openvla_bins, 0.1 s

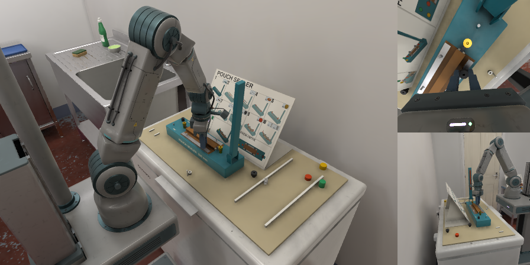R 20 42 1090, 6 81 58, -19 58 -79, 21. Base. Camera 764, -6 -81 -58

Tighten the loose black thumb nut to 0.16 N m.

128 128 128 128 133 132 33 128 128 128
